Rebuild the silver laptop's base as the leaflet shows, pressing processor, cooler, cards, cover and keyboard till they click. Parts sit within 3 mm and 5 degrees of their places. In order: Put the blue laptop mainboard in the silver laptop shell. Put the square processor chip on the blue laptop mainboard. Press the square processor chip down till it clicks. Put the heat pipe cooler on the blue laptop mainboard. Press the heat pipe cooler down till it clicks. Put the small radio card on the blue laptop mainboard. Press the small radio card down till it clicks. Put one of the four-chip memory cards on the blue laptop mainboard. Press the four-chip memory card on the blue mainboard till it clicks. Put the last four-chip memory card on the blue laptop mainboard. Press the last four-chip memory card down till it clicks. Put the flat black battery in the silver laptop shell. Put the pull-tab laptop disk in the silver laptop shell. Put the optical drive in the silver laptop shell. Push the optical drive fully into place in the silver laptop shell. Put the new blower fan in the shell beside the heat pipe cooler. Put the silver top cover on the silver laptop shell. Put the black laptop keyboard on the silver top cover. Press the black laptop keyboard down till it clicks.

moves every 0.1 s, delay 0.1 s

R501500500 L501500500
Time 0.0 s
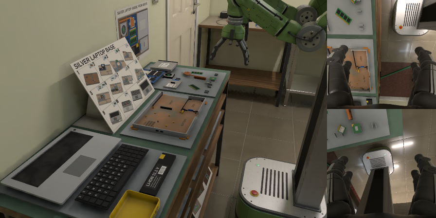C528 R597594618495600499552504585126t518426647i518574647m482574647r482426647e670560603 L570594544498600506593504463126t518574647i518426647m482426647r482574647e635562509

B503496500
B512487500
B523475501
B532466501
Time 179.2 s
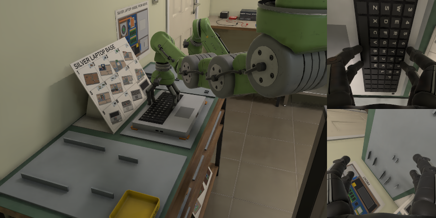C528 R531607591489570570511571431124t518430647i518570647m482570647r482430647e573598487 L497632514500600499406500534089t519557646i518452648m482451648r482548648e525570441

Li500501500m500508500r500475497
L499498497i500501500m500509500r500479497
Li500501500m500509500r500483498
Li500501500m500509501r500486498
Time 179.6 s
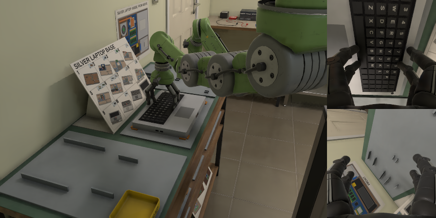C528 R531607591489570570511571430124t518430647i518570647m482570647r482430647e573598487 L496632515500600499406500534094t519557646i518447648m482447647r482543648e524568442

Li500501499m500508500r500489498
Li500500499r500492499
L502499495i500500499m500508500r500496499
Li500499500m500507501r500499500
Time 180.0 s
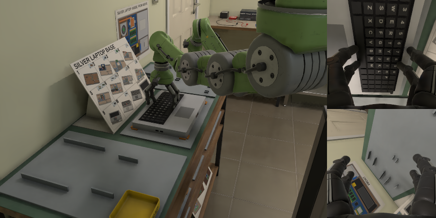C528 R531607591489570570511571430124t518430647i518570647m482570647r482430647e573598487 L496632515500600499406500534095t519557646i518446647m482446647r482542648e524568442

Li500497500m500506501r500501500
Li500496500m500505501r500504500
Lm500503500r500505500
Lm500499499r500509499
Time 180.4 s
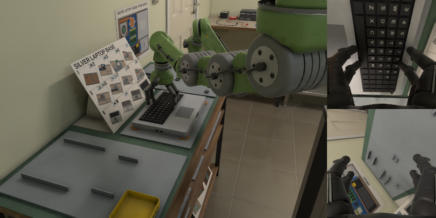C528 R531607591489570570511571430124t518430647i518570647m482570647r482430647e573598487 L496632515500600500406500534098t519557646i518444647m482450648r482546648e524568442

Lm500493499r500510499
Lm500492499r500508499
Lr500505500
Lr500503500
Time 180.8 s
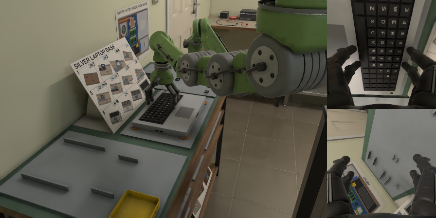C528 R531607591489570570511571430124t518430647i518570647m482570647r482430647e573598487 L496632515500600500406500534099t519557646i518443647m482444647r482555647e524568442

hold
L502502496
L502504496
hold
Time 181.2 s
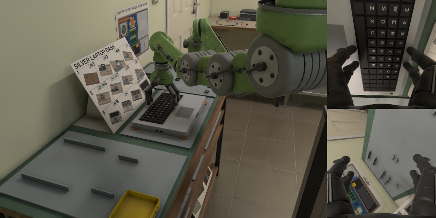C528 R531607591489570570511571431124t518430647i518570647m482570647r482430647e573598487 L496633515500600499406500534099t519557646i518443647m482443647r482557647e524568442

L500500496
hold
L499500496
hold
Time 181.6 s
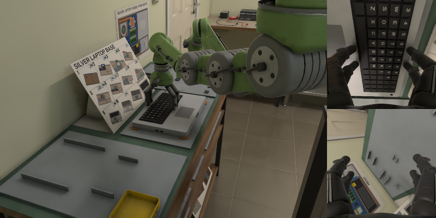C528 R531607591489570570511571431124t518430647i518570647m482570647r482430647e573598487 L496633515500600499406500534099t519557646i518442647m482442646r482557647e524567442

L500499496
L500499496
hold
hold
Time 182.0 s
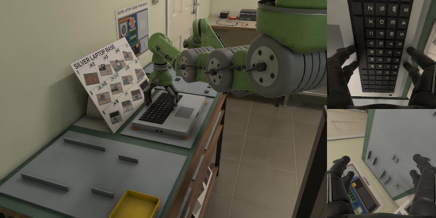C528 R531607591489570570511571431124t518430647i518570647m482570647r482430647e573598487 L495633515500600499406500534099t519557646i518442647m482442646r482557647e523566443

hold
hold
L503498495
L503496495t500496500i500503500m500503500r500498500
L504496494t500490500i500508500m500509500r500492500
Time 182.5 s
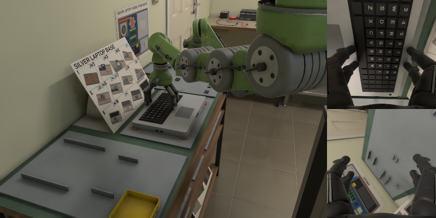C528 R531607591489570570511571430124t518430647i518570647m482570647r482430647e573598487 L495633515500600500406500534098t519557646i518443647m482443646r482557647e523566442

L504496494t500488500i500512500m500512500r500489500
L503497494t500491500i500512500m500512500r500489500
L503496495t500495500i500505500m500505500r500496500
Lt500497500i500505500m500505500r500496500
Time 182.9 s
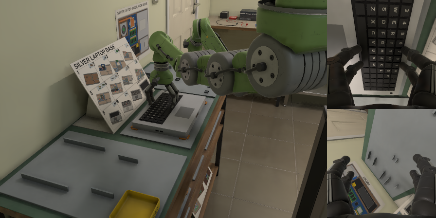C528 R531607591489570570511571430124t518430647i518570647m482570647r482430647e573598487 L496632515500600500406500534074t519545647i518455647m482455646r482546647e524568442

L503499495t500507500i500502500m500502500r500498500
Lt500501500i500512499m500512499r500488499
L502500496t500501500i500502500m500502500r500498500
L502501496t500495500r500499500
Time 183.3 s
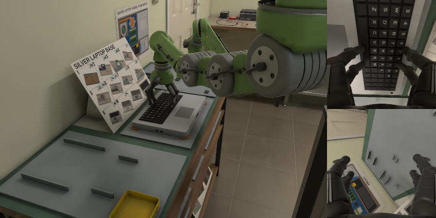C528 R531607591489570570511571430124t518430647i518570647m482570647r482430647e573598487 L496632515500600500406500534069t519547647i518462646m482462646r482539646e524569442

L502502496t500497500i500500501m500499500r500499500
L502503495t500496500i500498500m500498500r500501500
L501504495t500498500
L501505495
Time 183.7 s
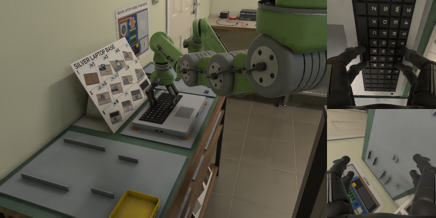C528 R531607591489570570511571430124t518430647i518570647m482570647r482430647e573598487 L496633515500600500406500534068t519542647i518459647m482459646r482541647e524569441

L502505496
Lr500502500
Lr500503500
Lm500499501
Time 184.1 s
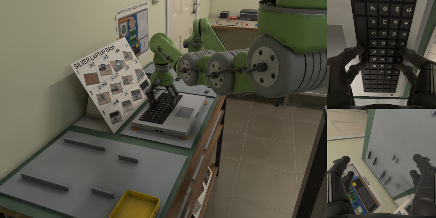C528 R531606591489570570511571431124t518430647i518570647m482570647r482430647e572598487 L496633515500600500406500534068t519542647i518458646m482459646r482540646e524568442

Lr500503501
Li500499501m500498501
L502501495r500504501
L502498495
L502494496
L501490496501499501500t500503500i500497500m500497500r500506500
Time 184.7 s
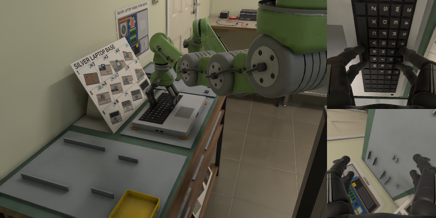C528 R531607592489570570511571430124t518430647i518570647m482570647r482430647e573598487 L496633515500600500406500534069t519542647i518458647m482458647r482543647e524569442

L498488492507499504500t500508500i500492500m500492500r500508500
L495489486513499507500t500513500i500487500m500487500r500512500
L490489477519498510500t500517500i500483500m500483500r500515500
L485486472523497513500t500514500i500486499m500486499r500512499
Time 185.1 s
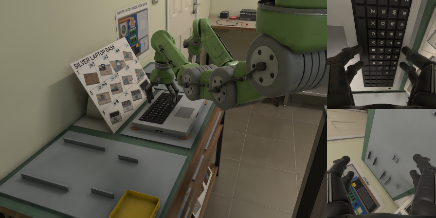C528 R531607591489570570511571430124t518430647i518570647m482570647r482430647e573598487 L495628512493599513406489532088t519552647i518448647m482448647r482553647e527587430

L478484463524496516500t500508500
L471482455525495518500
L465482448522494517500r500502500
L462483445517493515500
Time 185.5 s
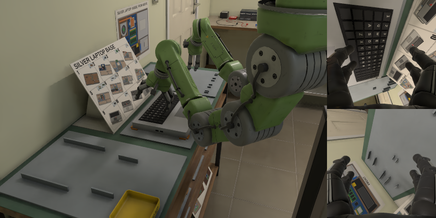C528 R531607591489570570511571430124t518430647i518570647m482570647r482430647e572598487 L484621497470584544411459517109t519563647i518438646m482438646r482562646e533609405

L461484445511493513500
L461486445506492512500
L460487446501491511500
L460487446497491509500
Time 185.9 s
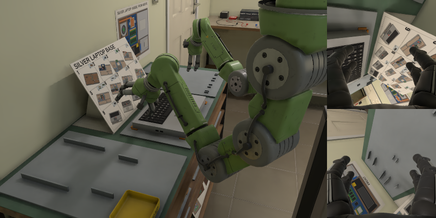C528 R531607591489570570511571430124t518430647i518570647m482570647r482430647e572598487 L467614475451570551419442501110t519563647i518437646m482437646r482563646e535615390

L461487448493490508500
L463488451490489507500
L470490459488490505500
L478492470488492503500
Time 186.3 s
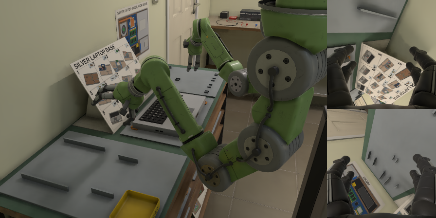C528 R531607591489570570511571431124t518430647i518570647m482570647r482430647e573598487 L451608454437569536425433497110t519563647i518437646m482437646r482563646e532614388

L487495482491495502500
L494498492496497501500
hold
hold
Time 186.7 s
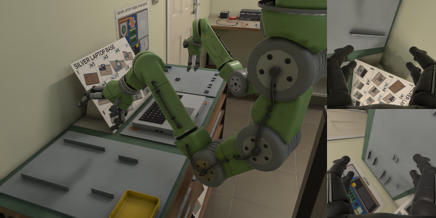C528 R531607591489570570511571430124t518430647i518570647m482570647r482430647e573598487 L446607447434570526427432500110t519563647i518437646m482437646r482563646e530613390

hold
hold
hold
hold
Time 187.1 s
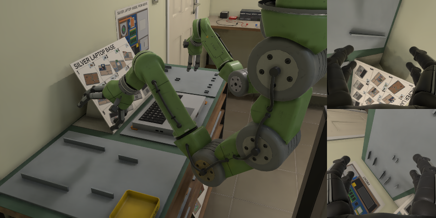C528 R531607591489570570511571430124t518430647i518570647m482570647r482430647e573598487 L446607447434571526427432499110t519563647i518437646m482437646r482563646e530612390

hold
hold
hold
hold
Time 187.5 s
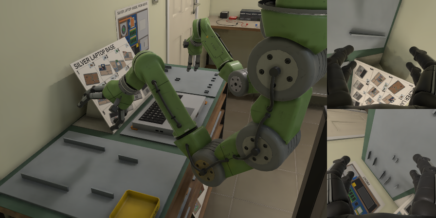C528 R531607591489570570511571430124t518430647i518570647m482570647r482430647e573598487 L446607447434571525427432499110t519563647i518437646m482437646r482563646e530612390

done
